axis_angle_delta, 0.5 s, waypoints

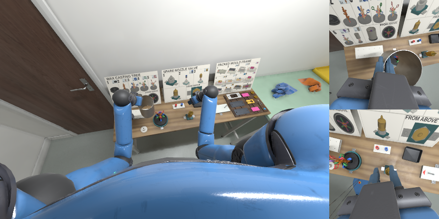R 511 -282 218, 39 15 -91, 35 -94 0, 30. L 513 81 305, 49 -17 -86, -34 -94 -1, 9. Base. Camera 98 -11 875, 50 -9 -86, -17 -99 0

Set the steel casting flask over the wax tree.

right position: -0.1 0.0 0.0; rotation: 0.80 -0.52 0.29 0.1
left position: 1.6 -8.9 -0.5; rotation: -0.02 0.78 -0.63 9.9; gripper: 0.0
base: 0.0 0.0 0.0
